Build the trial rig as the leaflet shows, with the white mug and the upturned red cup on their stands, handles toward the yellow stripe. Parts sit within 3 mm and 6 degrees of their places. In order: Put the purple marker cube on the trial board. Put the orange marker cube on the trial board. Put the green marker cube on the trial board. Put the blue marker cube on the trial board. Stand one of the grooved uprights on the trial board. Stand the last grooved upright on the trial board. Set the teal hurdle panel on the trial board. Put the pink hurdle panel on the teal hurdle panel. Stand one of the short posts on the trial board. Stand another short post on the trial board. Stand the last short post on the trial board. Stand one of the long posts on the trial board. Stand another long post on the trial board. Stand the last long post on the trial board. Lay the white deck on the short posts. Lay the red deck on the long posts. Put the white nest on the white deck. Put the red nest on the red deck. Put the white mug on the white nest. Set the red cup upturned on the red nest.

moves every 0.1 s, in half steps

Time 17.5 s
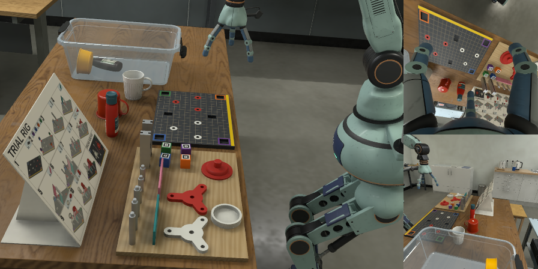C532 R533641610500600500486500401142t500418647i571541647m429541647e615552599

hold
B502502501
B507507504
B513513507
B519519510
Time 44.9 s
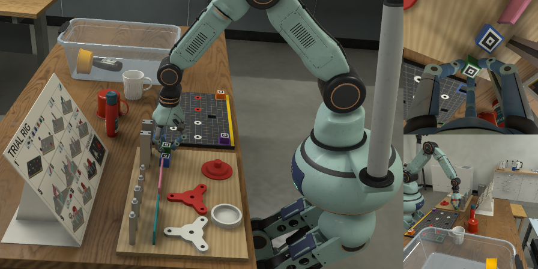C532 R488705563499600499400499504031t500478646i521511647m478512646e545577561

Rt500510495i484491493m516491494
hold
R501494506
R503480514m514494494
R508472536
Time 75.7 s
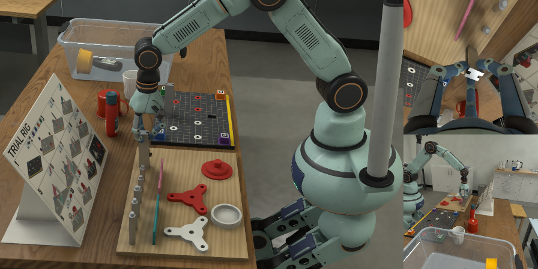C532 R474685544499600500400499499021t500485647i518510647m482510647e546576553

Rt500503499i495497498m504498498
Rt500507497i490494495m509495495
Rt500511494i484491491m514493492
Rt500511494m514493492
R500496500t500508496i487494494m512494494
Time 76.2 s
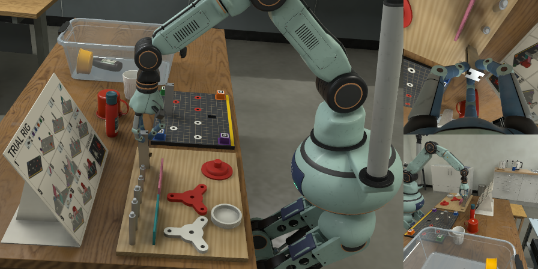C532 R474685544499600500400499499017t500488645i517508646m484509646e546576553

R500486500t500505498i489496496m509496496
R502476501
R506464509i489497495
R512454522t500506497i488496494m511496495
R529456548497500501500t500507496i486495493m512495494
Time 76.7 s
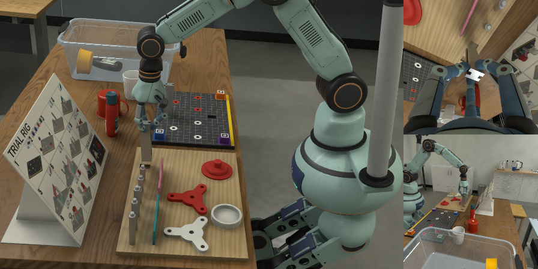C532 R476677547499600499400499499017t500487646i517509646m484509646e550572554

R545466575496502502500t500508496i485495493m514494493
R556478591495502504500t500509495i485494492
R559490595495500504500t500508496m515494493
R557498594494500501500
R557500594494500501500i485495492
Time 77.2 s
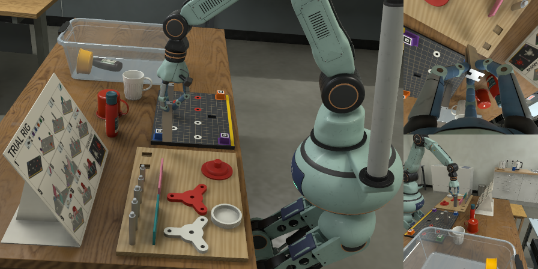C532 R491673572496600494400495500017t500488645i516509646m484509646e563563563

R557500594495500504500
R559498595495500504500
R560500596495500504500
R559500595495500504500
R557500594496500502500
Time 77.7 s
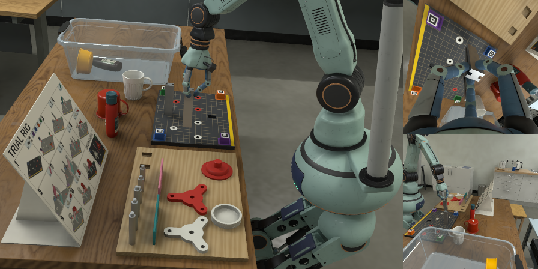C532 R507674598491599488400491500017t500488645i516509646m484509646e571559570

R557500594496500502500i484495492m516495492
R557502594496500502500
R559504595495500504500
R557506594495500504500
R555510590496500502500
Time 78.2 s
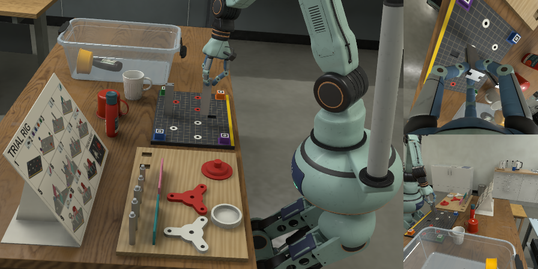C532 R522675623487598483401487500017t500488645i516509646m484509646e574560580

R546516573
R532520551
R517518529500500500500
R507516511
R502512504
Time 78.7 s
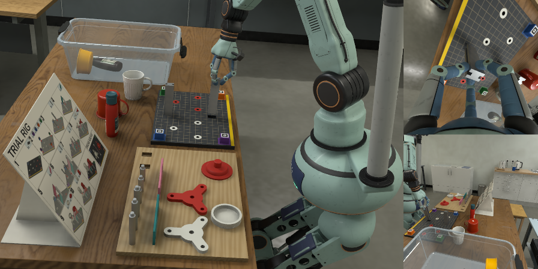C532 R529680633487598482401487500017t500488645i516509646m484509646e573563589

R500506500t500506497m517495492
hold
hold
R500500500
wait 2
R506502499501500506500
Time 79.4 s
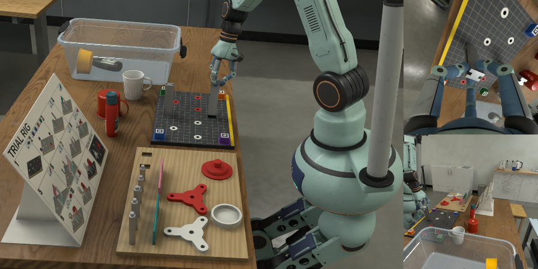C532 R528680633487598482401486500017t500488645i516509646m484509646e572563589

R513506498501502510500
R514508500500502512500
R510506499501502510500i483496492m517495491
R506506499
R503506499
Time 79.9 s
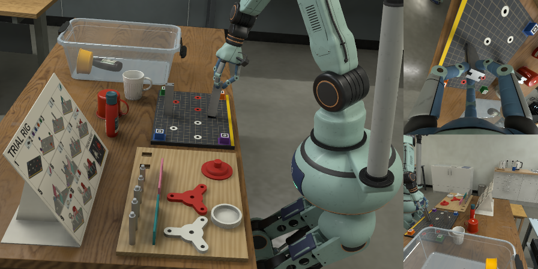C532 R531683633479596483402479502017t500488645i516509646m484509646e574562589

R501508498
R502508501
R507504504
R509500508t500505498m517496492
R504500500507500497500
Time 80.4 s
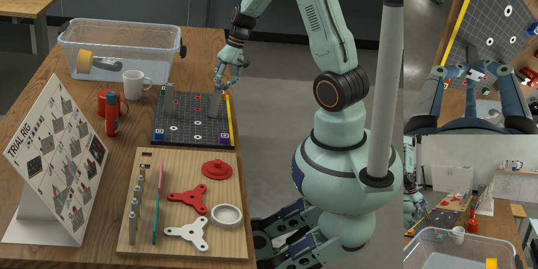C532 R532684634479597484402479502017t500488645i516509646m484509646e574563590

R498500492511500493500
R491498485515500491500
R487498483516500489500
R487502483515500488500
R488504485512500491500
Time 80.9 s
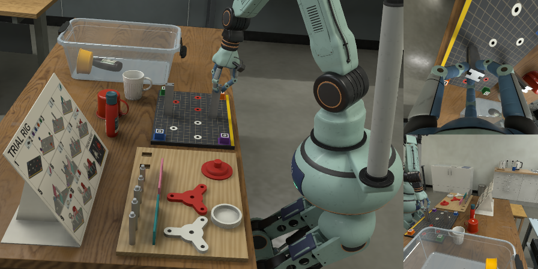C532 R530685630489599497401489499017t500488646i516509646m484509646e573561584

R491504488509500494500
R494506491507500497500
R496506495t500504498i483497493
R497504498
R498502499
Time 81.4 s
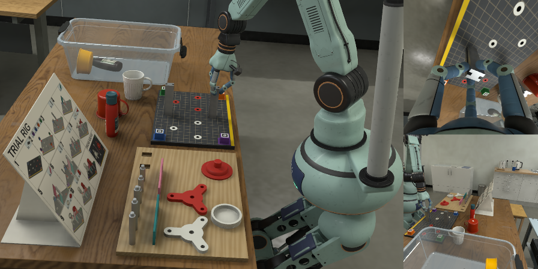C532 R528686628490600501400490499017t500488645i516510646m484510646e572561582

Ri483496492
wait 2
Rt500502499i491498496m509498496
Rt500501500i499500500m501500500
R500502500t500498500i502501500m498501500
Rt500495500i503502500m497502500
Rt500485500i509505500m491505500
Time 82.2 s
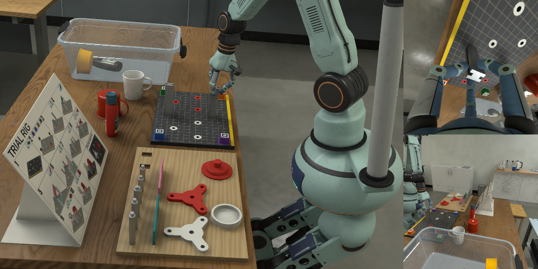C532 R528686628490600501400490499023t500485645i519511646m481511646e572561582

Rt500483501i512507500m488507500
Ri508505500m492504500
Ri502501500m497501500
hold
hold
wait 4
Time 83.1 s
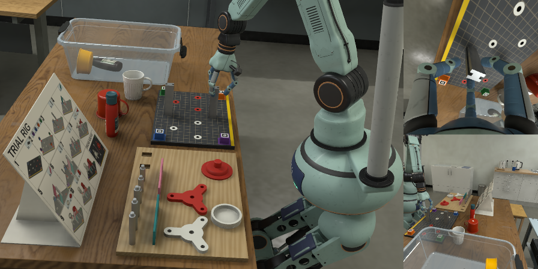C532 R528686628490600501400490499045t500470646i526515646m473515646e572561582

R500488500
R500470500
R497454486
R489444460
R481452432499500497500
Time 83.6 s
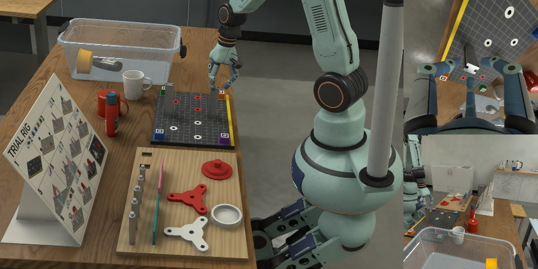C532 R527677625490600501400490499045t500470646i526515646m473515646e577558576

R476474410
R472496400
R470508397498500499500
R470512397
R471514395498500499500
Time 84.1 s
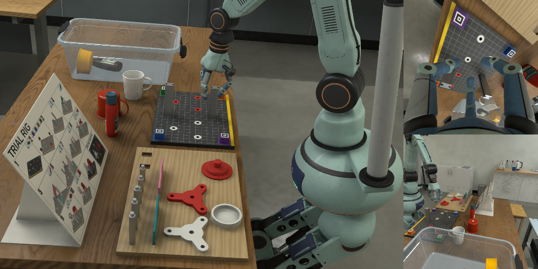C532 R520675598492600501400492499045t500470646i526515646m473515646e580555566

R472514393499500497500
R471514395
R470514397
R471516395497500498500
R471516395
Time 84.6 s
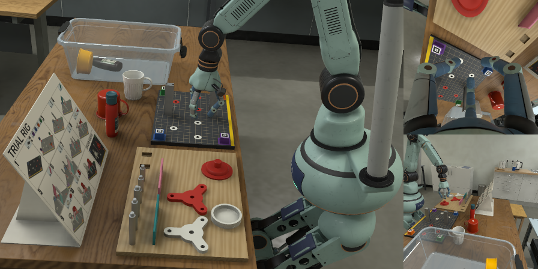C532 R512679570494600501400494499045t500470646i526515646m473515646e577556561

R469514394
R471514395498500499500
R471514395497500498500
R471516395497500498500
R469516394
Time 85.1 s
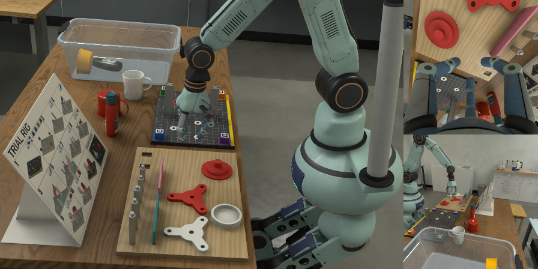C532 R504682542496600501400496500045t500470646i526515646m473515646e568560554

R471516395498500499500
R471516395498500499500
R471516395
R469516394497500498500
R471516395
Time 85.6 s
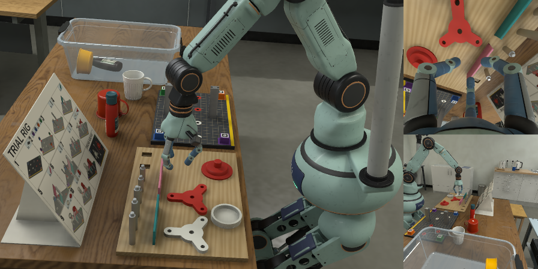C532 R496686513498600500400498500045t500470646i526515646m473515646e557568542

R472516398498500499500
R472518398
R472520400498500499500
R475522414
R482524435
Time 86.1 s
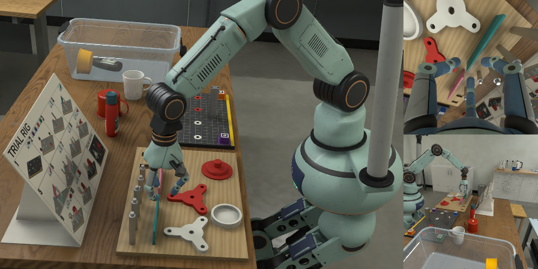C532 R489691487499600500400499500045t500470646i526515646m473515646e549581528

R489522458
R495518478
R497514489
R498508496
R500504500
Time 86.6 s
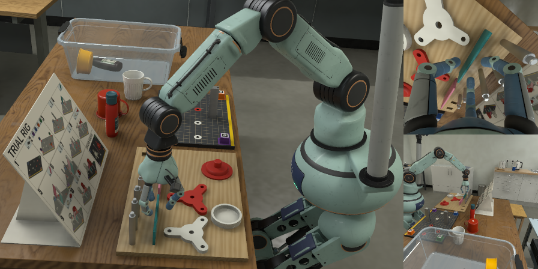C532 R487695480499600500400499500045t500470646i526515646m473515646e546586524

hold
hold
hold
R500512500500498500500t500505500i496498500m503498500
R502524501
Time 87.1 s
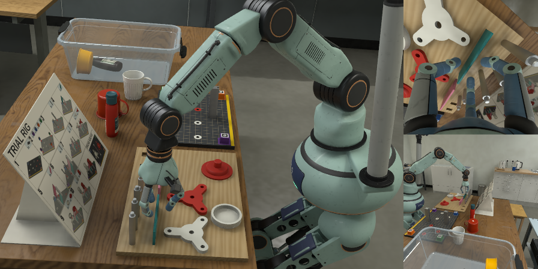C532 R487697480499600500400499499042t500472646i525514646m474515646e546586523

R500528500498498499500
R500524500t500504500i496498500m503498500
R500518500m503499500
R500512500m503499500
Rm501500500
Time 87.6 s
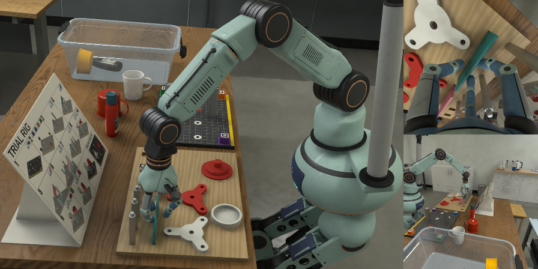C532 R487702480499600499400499499032t500477646i520512646m478513646e544589523

Rt500505498i495497498m505497498
Rt500501500i499499500m501499500
Rt500504498i495497498m505497498
Rt500497501i502501501m499500501
Rt500503501i498499501m502499501
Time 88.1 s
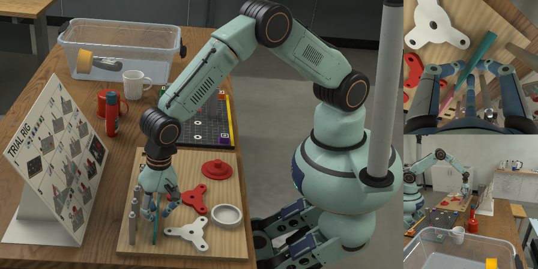C532 R487702480499600499400499499026t500479646i518510645m481511645e544589523

hold
Ri497498501m503499501
Rt500505500i496498500m503498500
Rt500505500i496498500m504498500
Rt500505500i495497500m504498500
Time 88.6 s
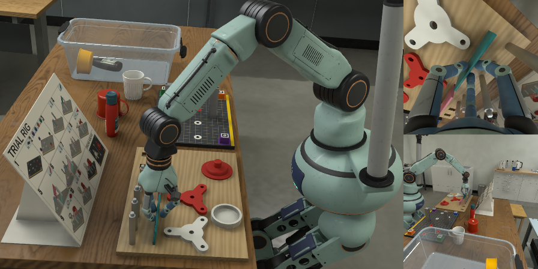C532 R487702480499600499400499499016t500486647i514508647m485509646e544589523

Rt500505500i496497500m504498500
Rt500505500i495497500m504498500
Rt500500499i495497500m504497500
Rt500499499i494496499m502499500
Ri494495499m499500500
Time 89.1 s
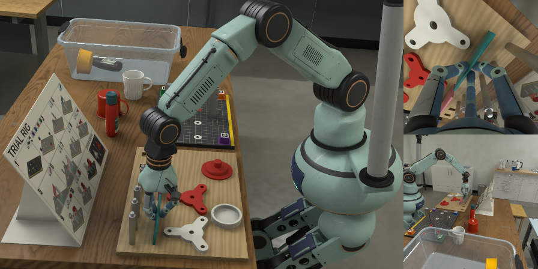C532 R487702480499600499400499499009t500486647i509506648m489507647e544589523

Rt500502499i497497498m501499499
Rt500509497i491494494m509494495
Rt500515493i484490488m517490490
R500498500t500518491i481487485m519489487
R500488500
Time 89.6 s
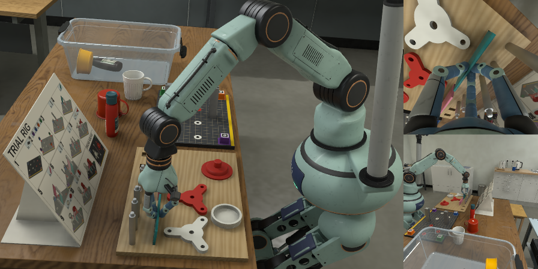C532 R487702480499600499400499499002t500488646i505505646m493505645e544589523

R500474500
R501460503
R502448508
R502434527500496500500
R504424550500490500500
